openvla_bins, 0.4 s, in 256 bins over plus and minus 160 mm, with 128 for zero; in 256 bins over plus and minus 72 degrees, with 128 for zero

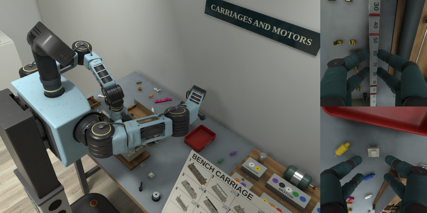R 117 82 1409, -24 63 74, -55 54 -64, 38, tips 19 -27 131, 19 27 131, -19 27 131, -19 -27 131. L -188 98 1329, 4 69 72, 70 -53 47, 8, tips 19 12 130, 19 -12 130, -19 -12 130, -19 12 130. Base. Camera 1039, 3 -75 -66

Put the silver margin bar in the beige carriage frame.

128 128 128 128 128 128 88 128 128 128 128 128 128 128 128 128 128 128 128 128 132 132 127 128 128 0 128 128 128 128 128 128 128 128 128 128 128 128 128 128 128
